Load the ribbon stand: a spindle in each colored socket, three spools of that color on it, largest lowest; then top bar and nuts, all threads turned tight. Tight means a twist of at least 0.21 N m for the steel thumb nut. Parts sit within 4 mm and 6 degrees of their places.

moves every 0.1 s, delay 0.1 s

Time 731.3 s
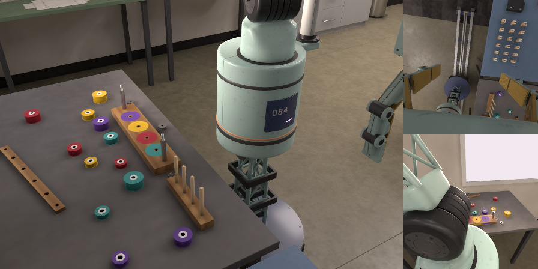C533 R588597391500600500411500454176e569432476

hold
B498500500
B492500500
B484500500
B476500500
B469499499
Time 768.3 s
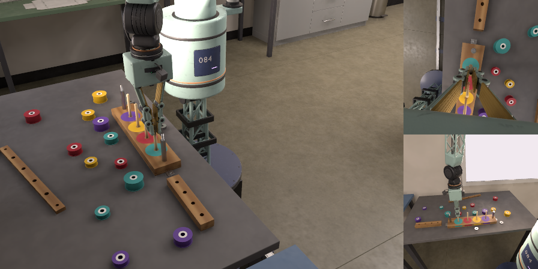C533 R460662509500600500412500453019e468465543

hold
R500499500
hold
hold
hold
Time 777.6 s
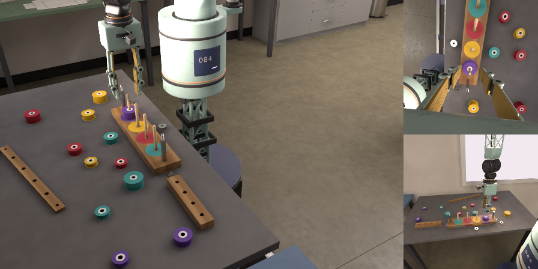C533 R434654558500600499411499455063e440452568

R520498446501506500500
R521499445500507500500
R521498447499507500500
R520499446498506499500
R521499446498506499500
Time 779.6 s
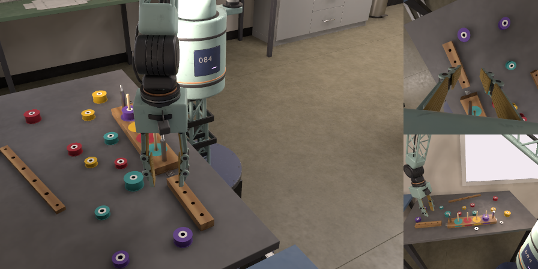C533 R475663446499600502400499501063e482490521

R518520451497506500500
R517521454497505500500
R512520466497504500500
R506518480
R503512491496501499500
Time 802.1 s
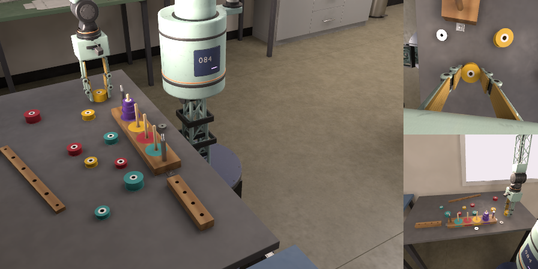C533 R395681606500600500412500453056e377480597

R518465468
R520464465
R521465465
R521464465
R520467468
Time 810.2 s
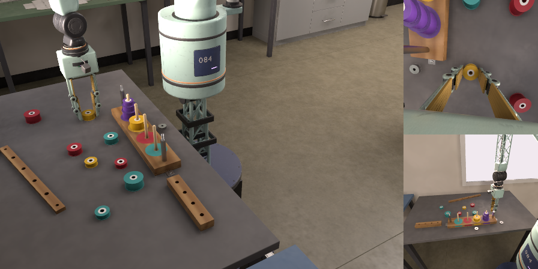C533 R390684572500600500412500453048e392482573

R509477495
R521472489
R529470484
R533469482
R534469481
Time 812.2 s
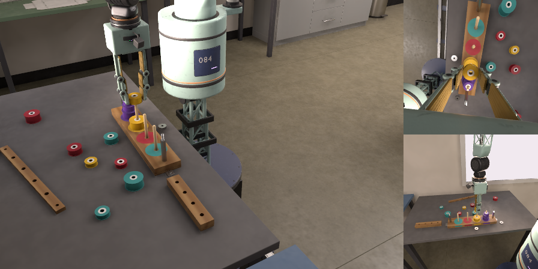C533 R442652544500600500412500453048e450451563

R500510499
R500517499
R500522500
R500529500
R500532500
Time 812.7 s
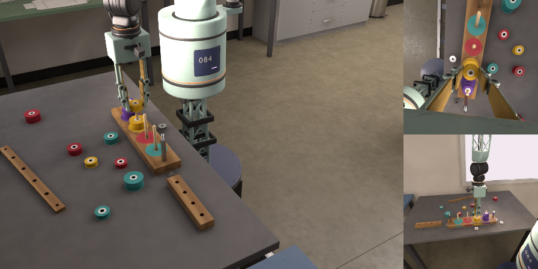C533 R441660544500600501412501453048e447457557

R500525500
R500515501
R500506501
hold
hold
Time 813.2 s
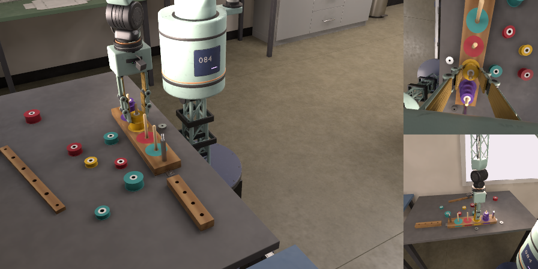C533 R441670544500600500412500453048e443467548

hold
hold
R500501500500500500514
hold
hold
hold
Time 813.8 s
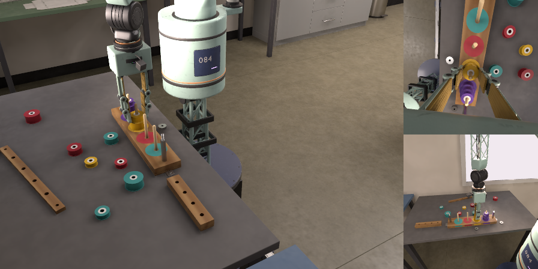C533 R441670544500600500412500453051e443467548

hold
hold
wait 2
R500489500500500500492
R500476499
R499463498
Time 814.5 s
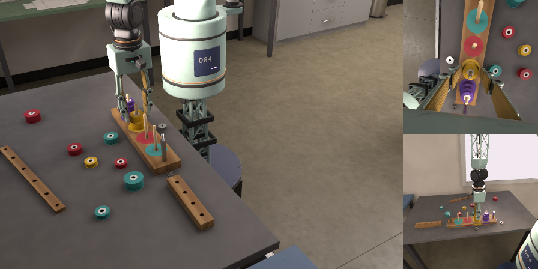C533 R441665544500600500412500453055e445463552

R495460493
R486470481
R477486468
R470505460
R469516459
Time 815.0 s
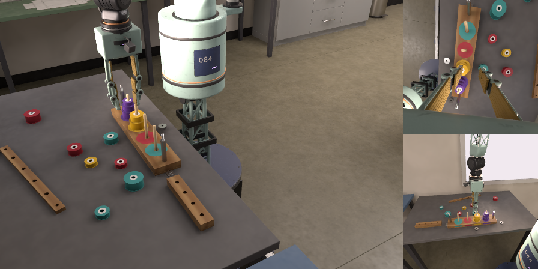C533 R434653534500600500412500453054e448453562

R470523458
R471526459
R471528461
R471528462
R473528463
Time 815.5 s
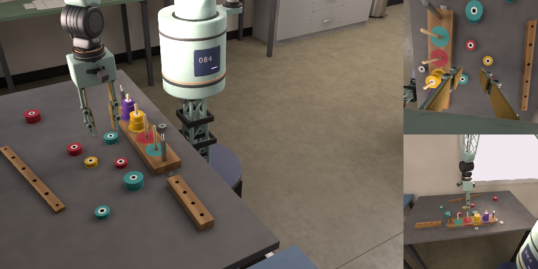C533 R418666513502600502412502453054e438469550

R476527466
R483524476
R490519487
R496511495
hold
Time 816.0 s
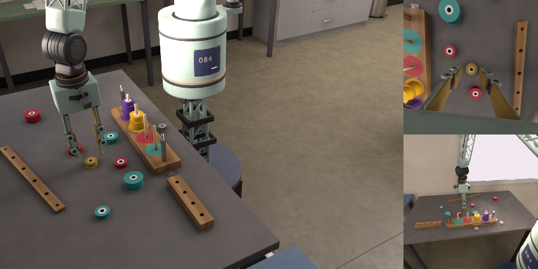C533 R409677500501600502412502453054e430484540

R500500500
hold
R500501500
R500506500
R500512499
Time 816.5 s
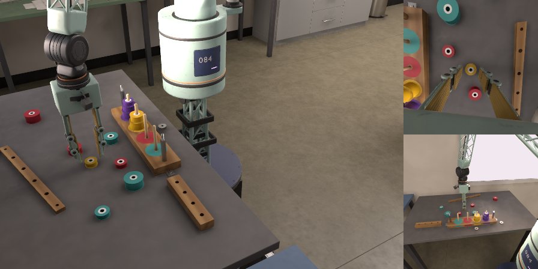C533 R409678500500600500412500453054e430485540

R500515499
R500514500
R500508500
R500503500
hold
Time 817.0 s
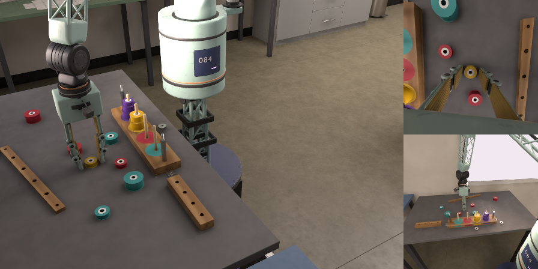C533 R409684499500600500412500453054e429490537

hold
R500500500500500500460
R500499500500500500460
R500500500500500500460
R500500500500500500460
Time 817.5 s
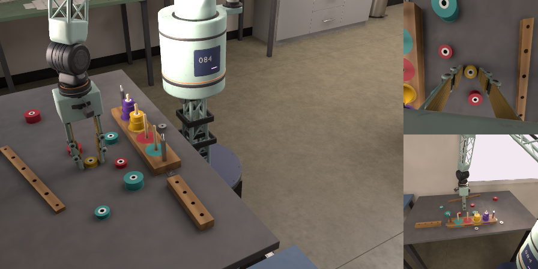C533 R409684499500600500412500453046e429489537

R500500500500500500460
hold
R500498500
R501490502
R504480505
R512473517
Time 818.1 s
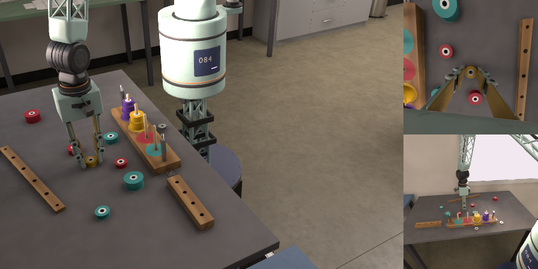C533 R409683500500600500412500453039e429488538

R521472528
R526471535
R527471537
R527471537
R527471537
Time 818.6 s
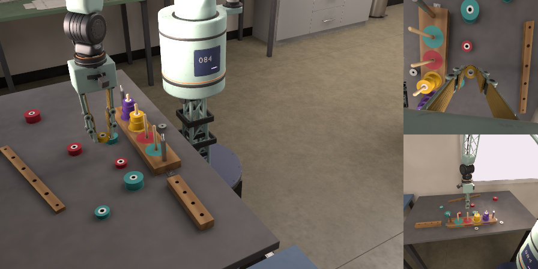C533 R420667514499600498412498453039e437470548

R527471538
R528473539
R528478539
R527484537
R521495528
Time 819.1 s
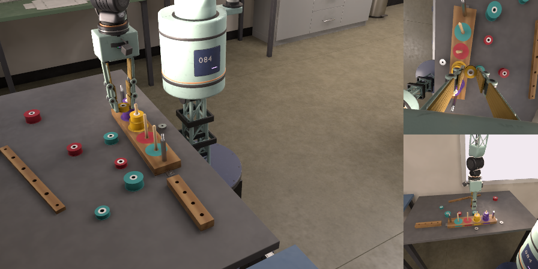C533 R435652535499600498412498453039e448453562

R514504518
R506506508
hold
hold
hold
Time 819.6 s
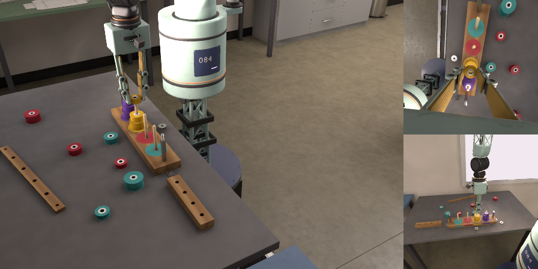C533 R442652544500600500412500453039e450451563

R500504501
R500508501
R500512500
R500514500
R499518500
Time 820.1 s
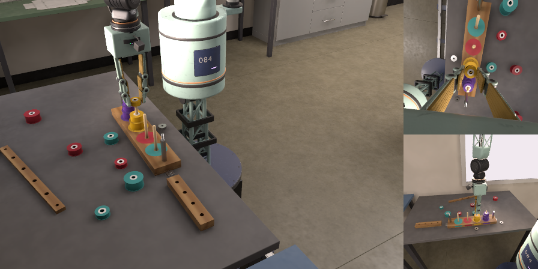C533 R442655544500600500412500453039e449454561

R500522500
R500518499
R500511500
R500504500
R500502500
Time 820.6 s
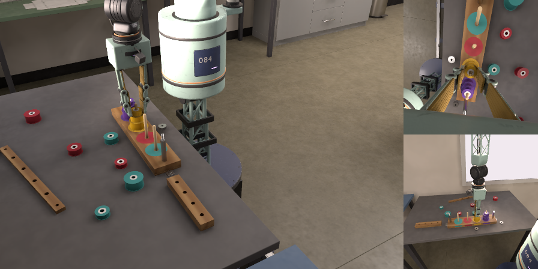C533 R441664544500600500412500453039e446462553

hold
hold
R500501501500500500514
hold
hold
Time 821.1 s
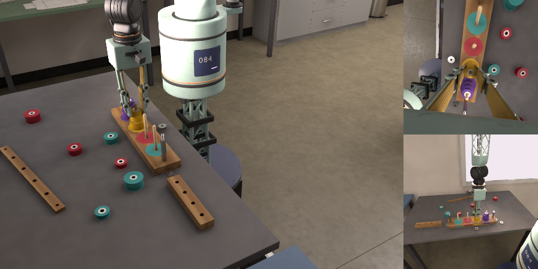C533 R441664544500600500412500453039e445462553

hold
hold
hold
hold
hold
hold
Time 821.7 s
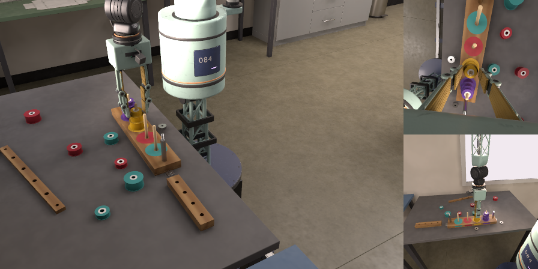C533 R441665544500600500412500453053e445462553

hold
R500490500500500500518
R499479500
R492471502
R482472504
R467482508
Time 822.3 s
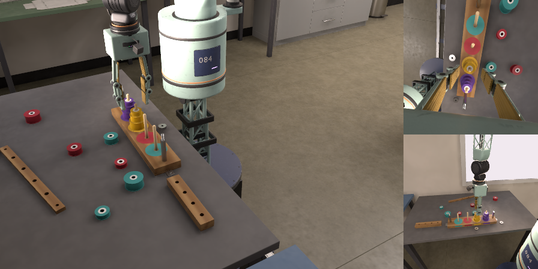C533 R439655544500600500412500453071e447455560

R456493511
R449503512
R448506512
R449509513
R449511512
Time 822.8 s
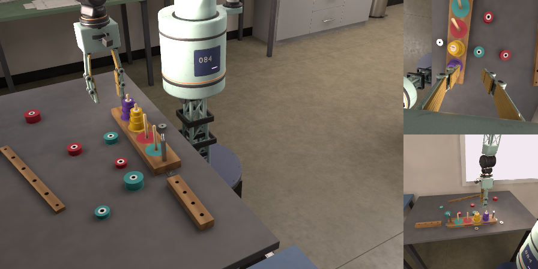C533 R415653550501600500412501453071e431453571

R449512512
R449512513
R449512513
R449512513
R449513513
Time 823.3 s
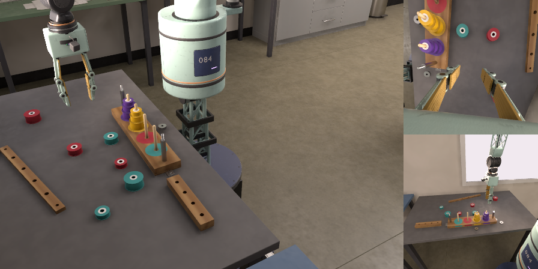C533 R388660557502600500412502453071e411460578

R449513513
R450512513
R449512513
R449513513
R450513513
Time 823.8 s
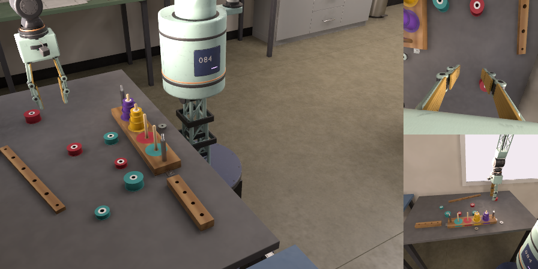C533 R361666564502600500412502453071e394469586

R452512512
R456512511
R469514508
R481515505
R492510502
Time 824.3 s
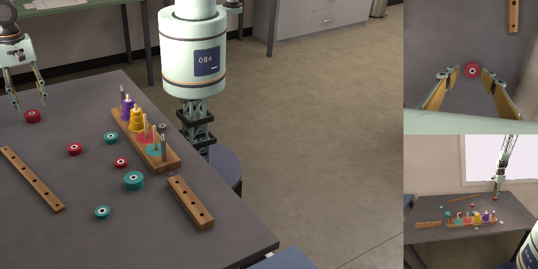C533 R340673569502600500412502453071e380479593

hold
hold
hold
hold
R500510500
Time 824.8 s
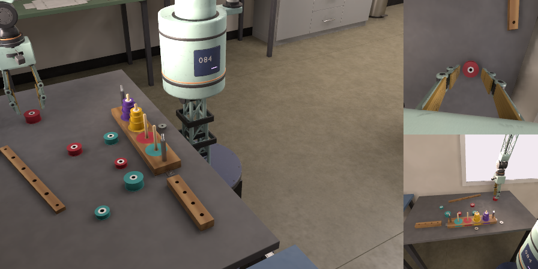C533 R339674569500600500412500453071e378481593

R500520500
R500525500
R500521500
R500512500
hold
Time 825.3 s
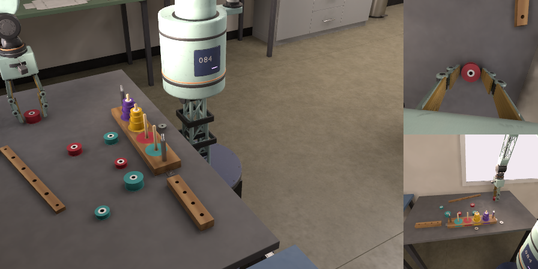C533 R339684570501600500412501453071e374488590

hold
hold
hold
R500500500500500500460
R500500500500500500460
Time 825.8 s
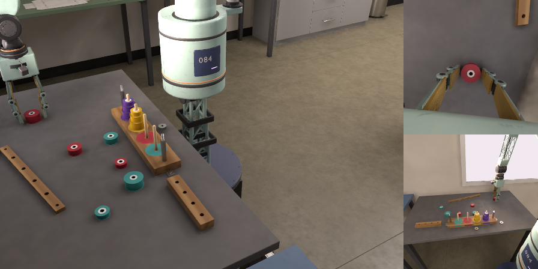C533 R339684570500600500412500453071e374489590

R500500500500500500460
R500500500500500500460
R500500500500500500490
R500500500500500500490
R501495499500500500490
R503486498
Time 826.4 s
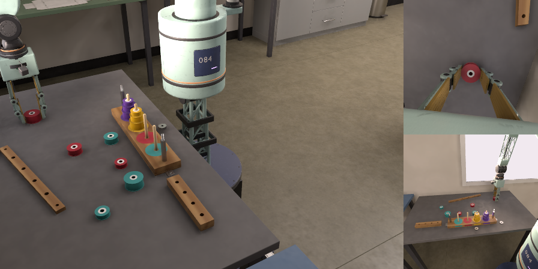C533 R339684570500600500412500453057e374489590

R513480495
R529482490
R542485484
R549485482
R550485481
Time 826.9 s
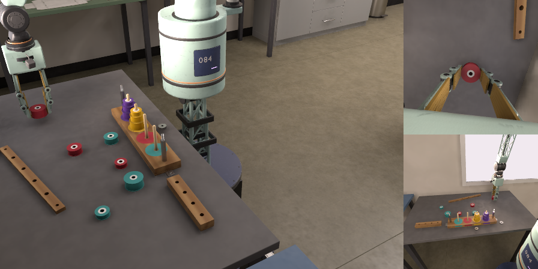C533 R350676565499600500412499453057e383480587

R551486482
R550486481
R550485482
R550485482
R551486482
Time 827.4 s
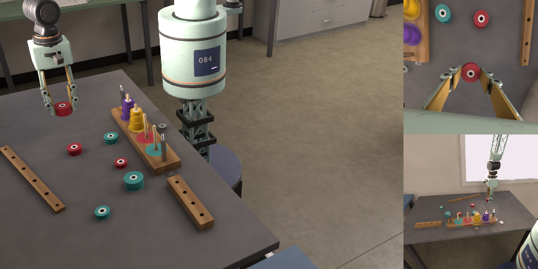C533 R377668555498600500412498453057e402469576

R550486481
R550485481
R550485481
R551486481
R551486481
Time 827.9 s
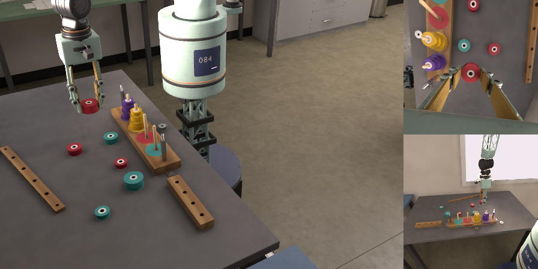C533 R404660544498600500412498453057e423461567

R550485481
R550486481
R551488481
R551491481
R550492481
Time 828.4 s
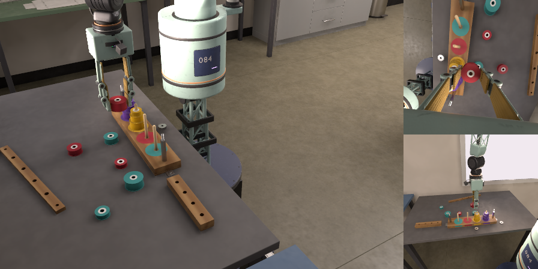C533 R432652534498600500412499453057e447454562

R542497484
R529504489
R515507493
R506505497
hold
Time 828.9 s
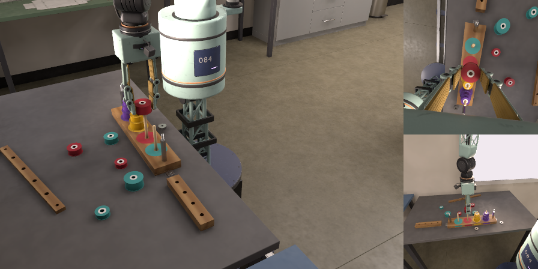C533 R451652527499600501412499453057e461453557

R499500500
hold
hold
hold
R500500499
hold
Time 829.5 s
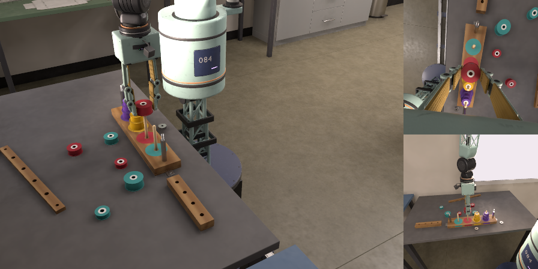C533 R451652527500600500412500453057e460454556

hold
hold
R500504500
R500509500
R500515500
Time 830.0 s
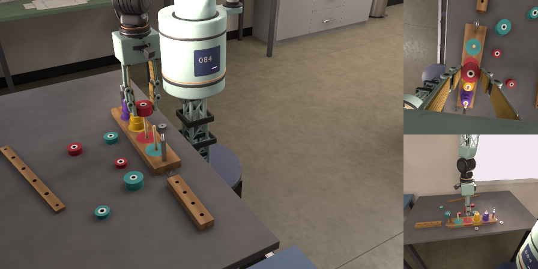C533 R451653526500600500412500453057e460454556

R500520500
R500530500
R500537500
R500538500
R500532500
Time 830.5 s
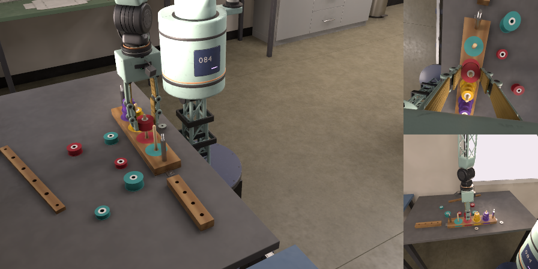C533 R451669526500600501412501453057e457465545

R500523500
R500514501
R500506501
hold
hold
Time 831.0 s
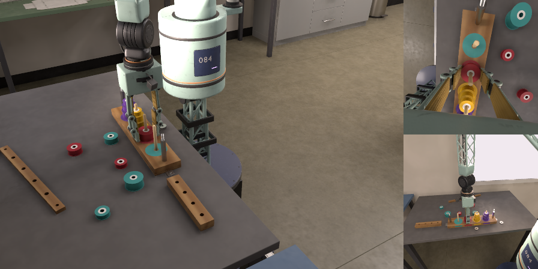C533 R451677526500600500412500453057e454475537

R500500500500500500514
hold
hold
hold
hold
